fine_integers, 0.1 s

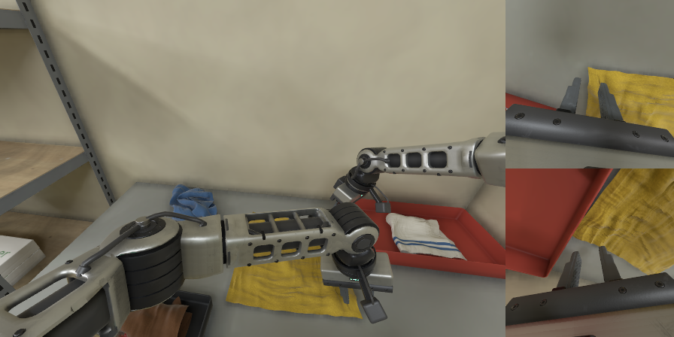R 583 -306 61, 20 16 -97, -53 85 3, 30. L 343 -243 61, -3 -29 -96, 37 89 -28, 30. Base. Head -6 32. Camera 129 -9 513, 85 -9 -52, -10 -100 0
58268,-30621,6132,-7868,27920,1507,3040,34270,-24284,6112,5905,30273,-4560,2988,0,0,0,-1000,5517

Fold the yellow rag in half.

57879,-30380,7330,-8479,27635,1367,3040,34799,-23754,7418,6993,29770,-4198,2988,-1,-1,-1,-995,5522
